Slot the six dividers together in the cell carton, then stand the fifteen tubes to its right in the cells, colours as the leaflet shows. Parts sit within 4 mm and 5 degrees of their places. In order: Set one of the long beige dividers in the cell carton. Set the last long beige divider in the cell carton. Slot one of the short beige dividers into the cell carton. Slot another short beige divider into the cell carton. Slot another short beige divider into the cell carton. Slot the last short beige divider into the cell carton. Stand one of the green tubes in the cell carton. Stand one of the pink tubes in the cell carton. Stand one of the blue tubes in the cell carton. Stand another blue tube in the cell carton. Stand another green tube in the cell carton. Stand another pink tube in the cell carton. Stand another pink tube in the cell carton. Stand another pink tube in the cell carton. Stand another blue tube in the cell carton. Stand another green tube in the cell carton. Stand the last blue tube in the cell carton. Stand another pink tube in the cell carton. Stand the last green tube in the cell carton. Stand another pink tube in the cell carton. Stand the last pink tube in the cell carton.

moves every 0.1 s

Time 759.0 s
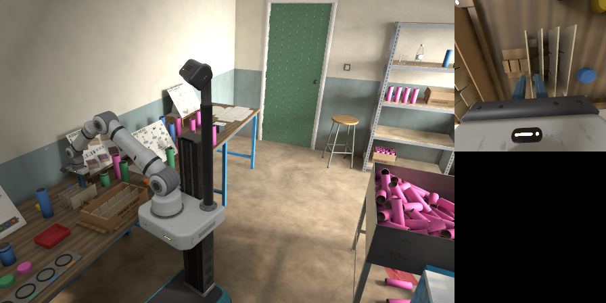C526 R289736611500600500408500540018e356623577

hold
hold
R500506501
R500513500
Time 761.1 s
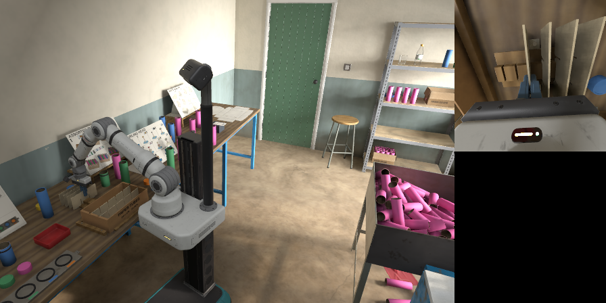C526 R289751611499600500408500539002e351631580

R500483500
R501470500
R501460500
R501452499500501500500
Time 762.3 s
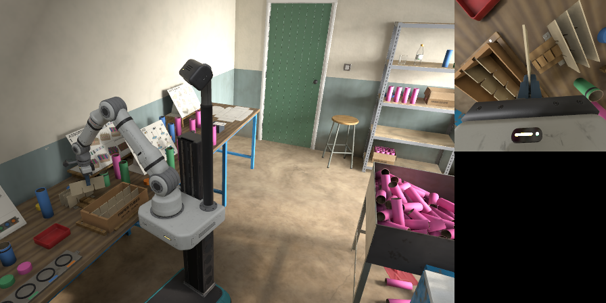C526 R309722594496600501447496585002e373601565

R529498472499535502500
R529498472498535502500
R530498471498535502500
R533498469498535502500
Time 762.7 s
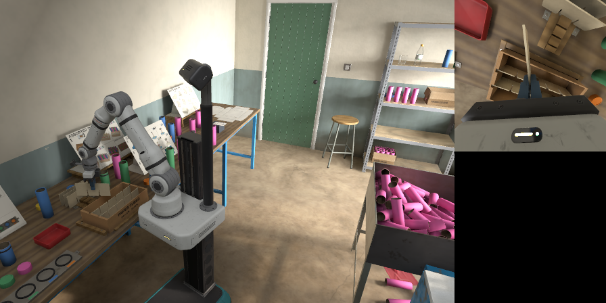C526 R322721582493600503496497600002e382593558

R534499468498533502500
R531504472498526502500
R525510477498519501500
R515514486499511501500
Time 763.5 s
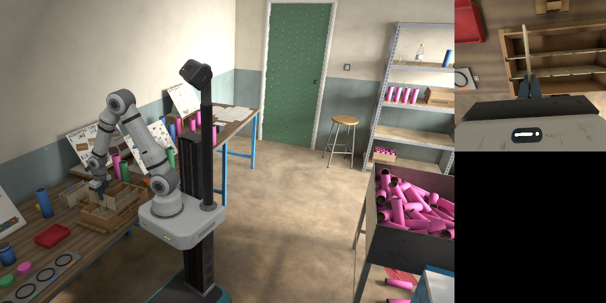C526 R337727568491600503539501592002e388589552

hold
R499503501501500500500
R499506501
R500508500
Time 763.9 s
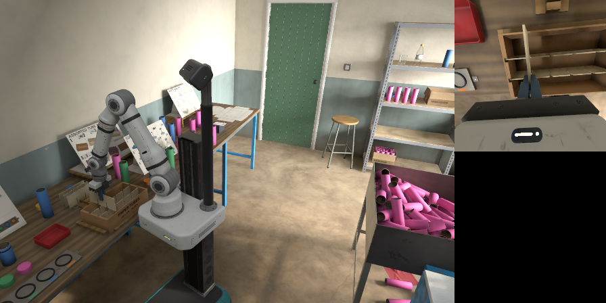C526 R337728568491600504539500592002e386590553

R501507500
R503504499
R504502499
R502503499500500499500
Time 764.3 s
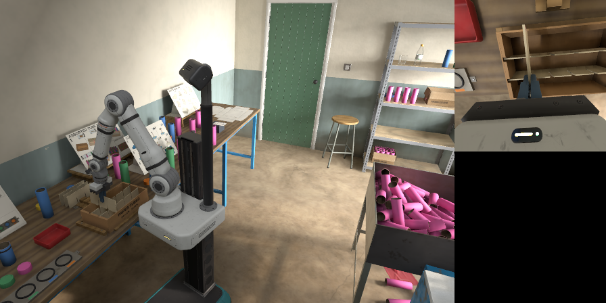C526 R338730568491600504539500592002e385591553

R500506500499500496500
R499509500498500495500
R498511501497500495500
R498515501498500497500
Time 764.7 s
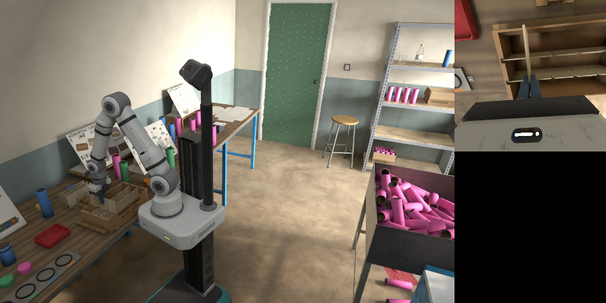C526 R337733568496600502539500592002e380594555

R498519501499500498500
R499522500
R499524500
R499524501
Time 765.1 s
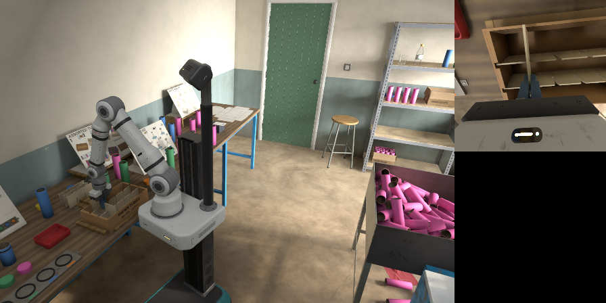C526 R337743568500600500539500592002e372599557

R500522501
R500518500
R500513500
R500508500
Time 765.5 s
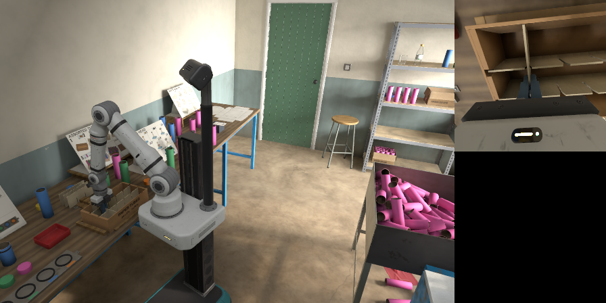C526 R336751569499600500539500592002e365605560

R500504500
hold
hold
hold
R500502500
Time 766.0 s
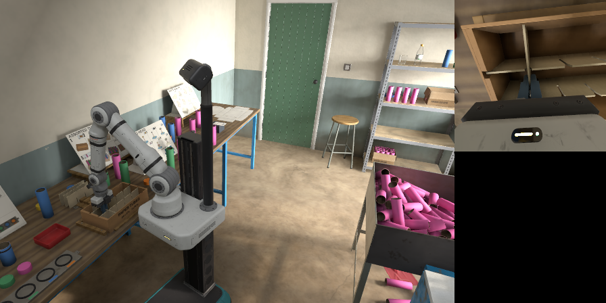C526 R336752569499600500539500592002e365606560

R500503500
hold
hold
R500500500
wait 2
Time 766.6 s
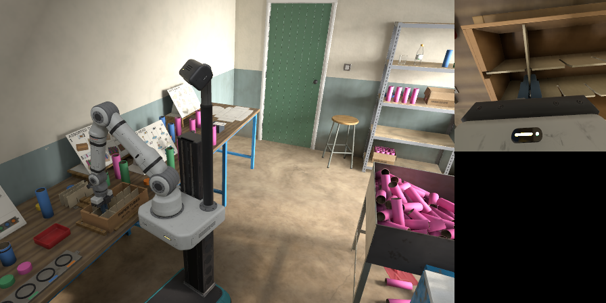C526 R336752569499600500539500592002e365606560

R500500500
R500500500500500500516
hold
hold
hold
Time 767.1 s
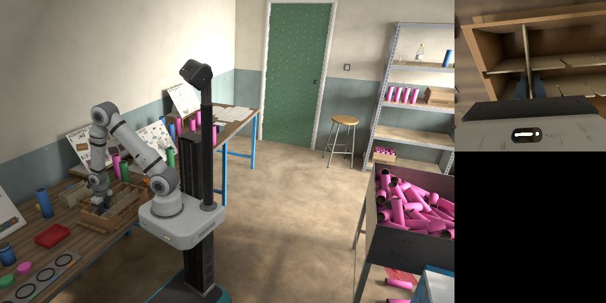C526 R336752569499600500539500592018e365606560

hold
hold
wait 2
R500498500
R500492500
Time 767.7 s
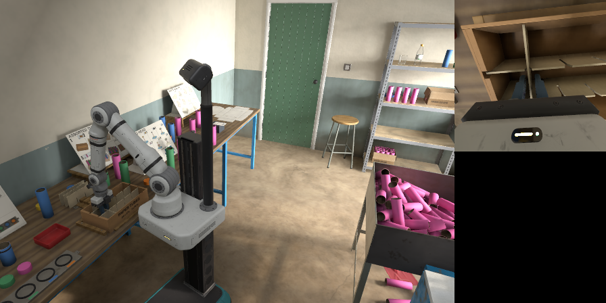C526 R336752569499600500539500592018e365606560

R500481500
R499465501
R495458504500498500500
R488465510500494500500
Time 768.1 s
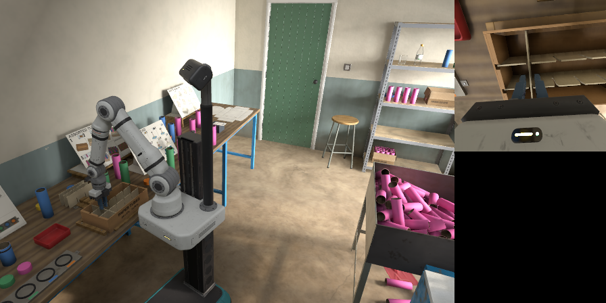C526 R336739569499600500538500593018e375597557

R478478519500487500500
R467489528500478500500
R462496534501470499500
R461498534501466499500
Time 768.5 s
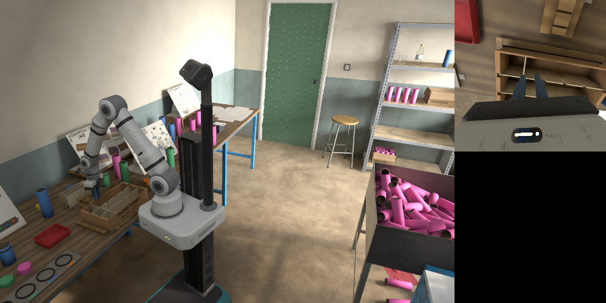C526 R323733580499600500508500600018e374599561

R463498532500465500500
R465498530500465500500
R466499530501465500500
R465499530501464500500
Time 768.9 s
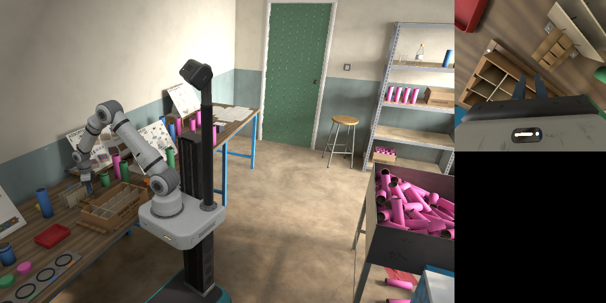C526 R309732592500600500463500593018e366607567

R464498531500464500500
R462498534500465500500
R462500534500467501500
R464504531500473501500
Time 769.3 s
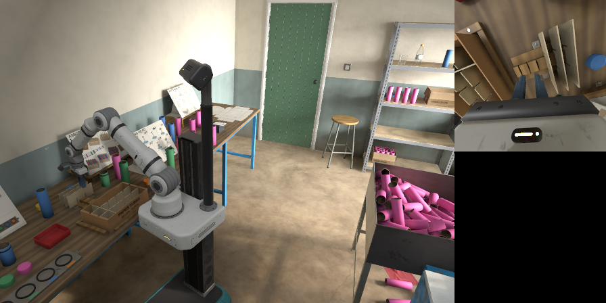C526 R291731607500600500418500557018e358618574

R471508525501481500500
R482511516501489500500
R492511507500495501500
R497506502
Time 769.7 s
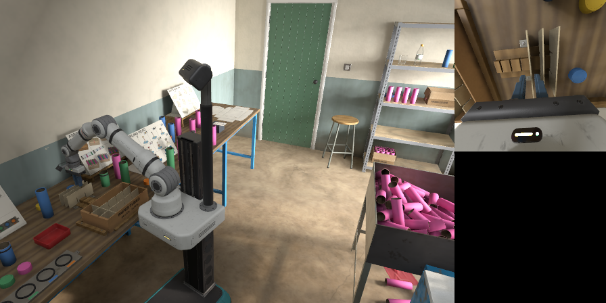C526 R282736614500600500408500540018e353628579

hold
hold
hold
hold
R500505500
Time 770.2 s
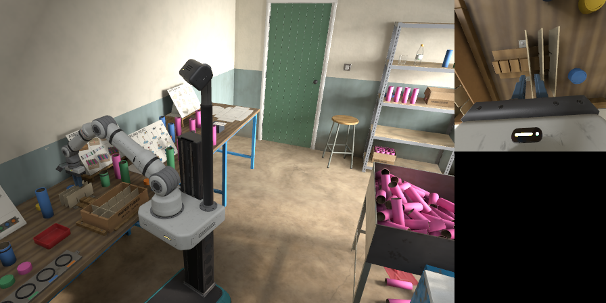C526 R282736615500600500408500540018e352629579

R500512500
R500522500
R500528500
R501526500
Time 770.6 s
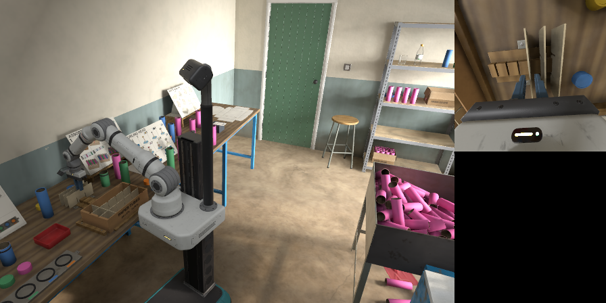C526 R282744615500600500408500540018e350633580

R500519500501499500500
R500512500
R500508500500500500482
R500504500
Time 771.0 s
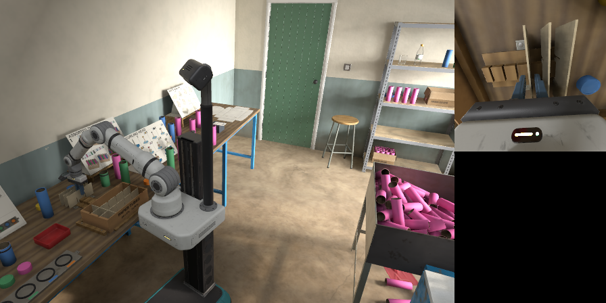C526 R282751615500600501408500539018e348637581

hold
hold
hold
hold
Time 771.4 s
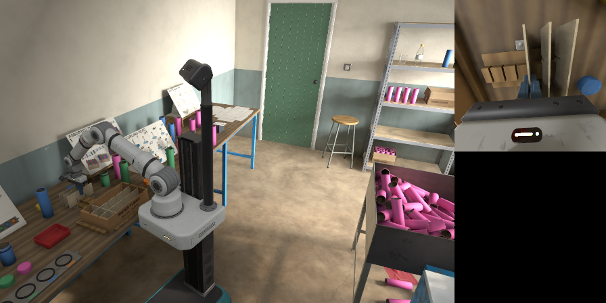C526 R282751615500600500408500540002e348637581

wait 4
R500498500
R500492500
R500483500
R500470500
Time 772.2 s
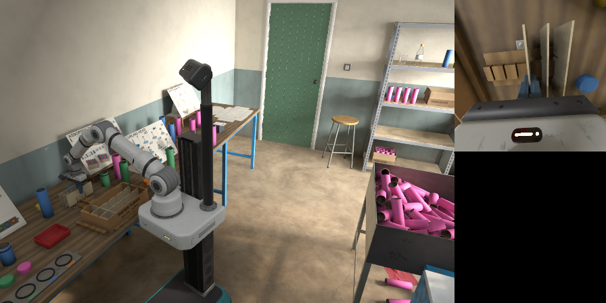C526 R282749615500600501408500540002e349635580

R501459500
R502451499500501500500
R506451497500502500500
R516464491500508500500
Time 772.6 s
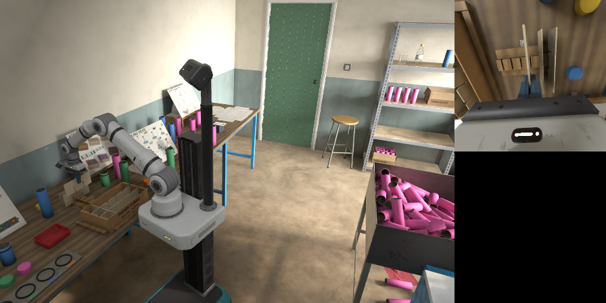C526 R283731614500600501409499540002e355623577

R526479485500515500500
R537490479500523501500
R543495476500530501500
R544497476500534502500
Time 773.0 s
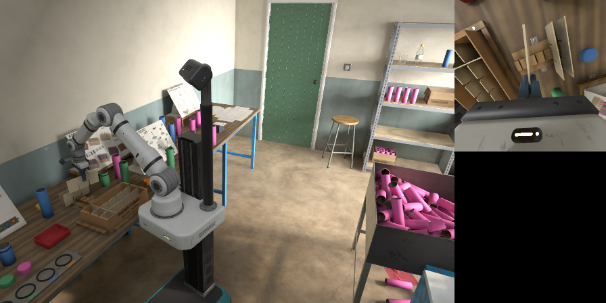C526 R296723607498600501422498563002e366609572

R541498478499535502500
R538498479499536502500
R538498479499536502500
R539498479499535502500
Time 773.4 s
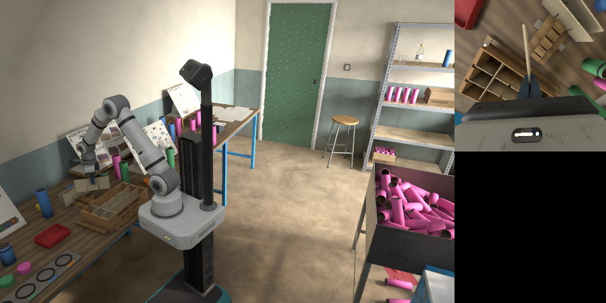C526 R315722597495600503471496596002e377598566

R540498478499535502500
R542498477498535502500
R543499476498533502500
R539504479498526502500
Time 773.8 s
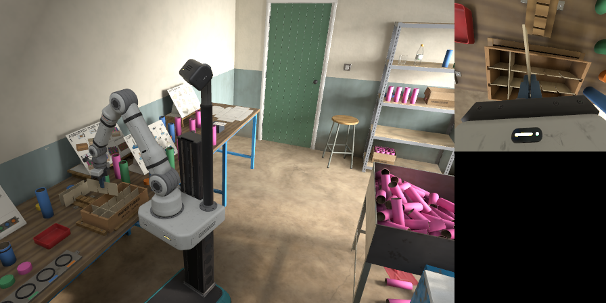C526 R331721589493600504516498599002e389590560

R531510483499518501500
R519514490499510500500
R509514495500504500500
R503509498500501500500
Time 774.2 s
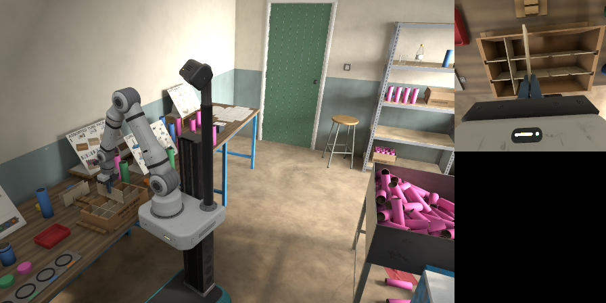C526 R343726582492600504539499592002e391589559

hold
hold
hold
R500503500
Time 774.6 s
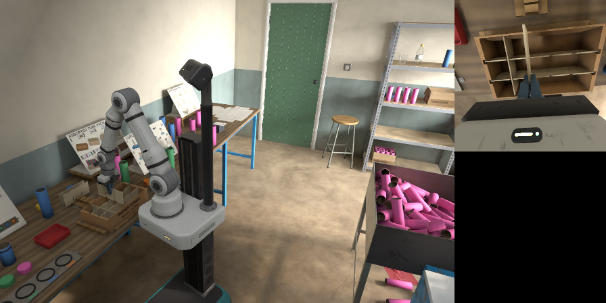C526 R343727582492600504539499592002e390589559

R501506500
R501508500
R501508500
R503505499
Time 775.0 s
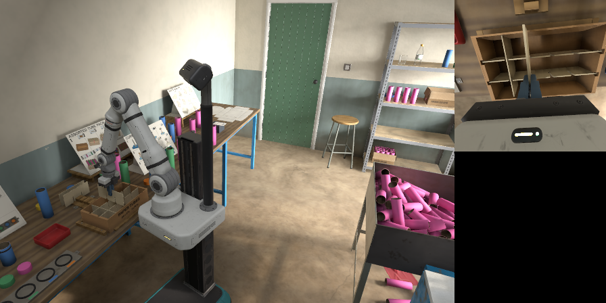C526 R343730582492600504539499592002e388591560

R504503498
R503503499499500499500
R500506500498500497500
R498509501498500495500
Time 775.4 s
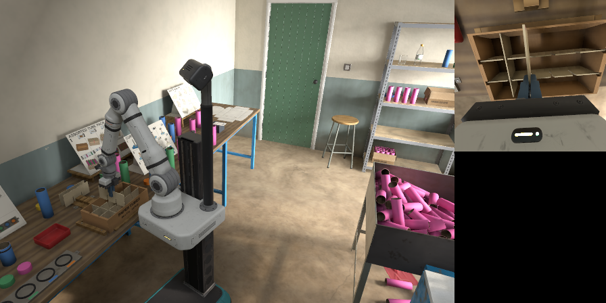C526 R344731582493600503539500592002e386592561

R498511500498499495500
R498515500498500496500
R499518501
R499522501
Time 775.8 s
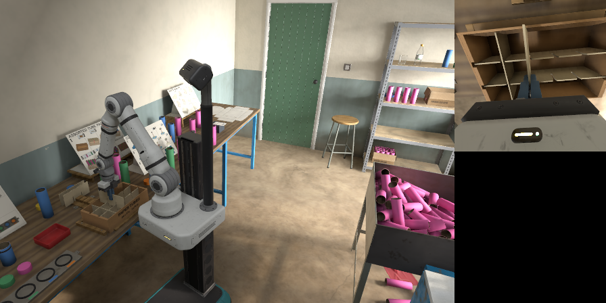C526 R343738582500600500539500592002e379596564

R499524500
R499524500
R500522500
R500518500
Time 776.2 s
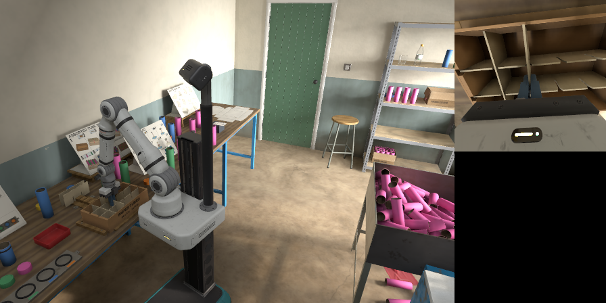C526 R343747582500600500539500592002e372603568

R500513500
R500508500
R500504500
hold
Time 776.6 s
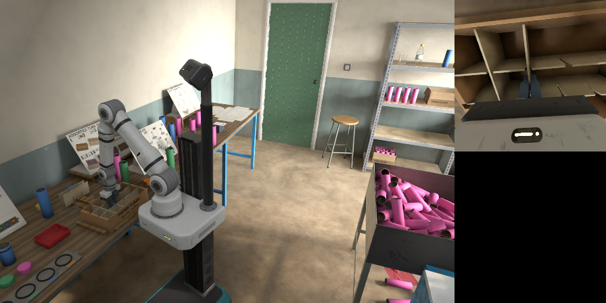C526 R343752582500600500539500592002e369606569

hold
R500501500500500500516
hold
hold
hold
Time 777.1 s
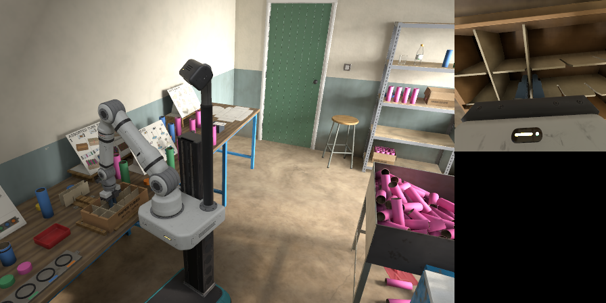C526 R343753582500600500539500592014e368606570

hold
hold
hold
hold
R500496500
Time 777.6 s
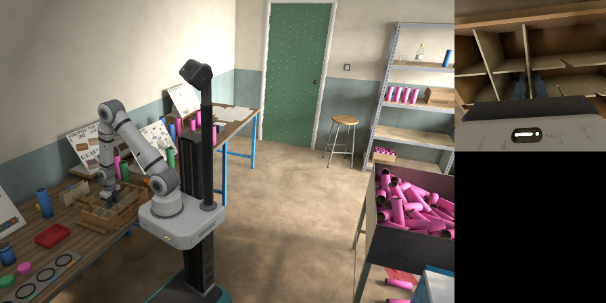C526 R343753582500600500539500592018e368606570

R500489500
R500478500
R499465501500499500500
R495461503500497500500
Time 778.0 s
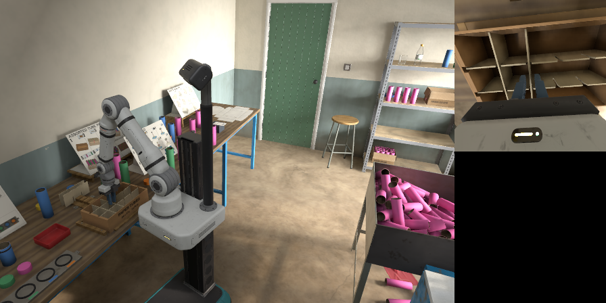C526 R342741583500600500538500592018e375600566

R488467507500495500500
R476479513500489500500
R463489519500481499500
R456495523500474499500
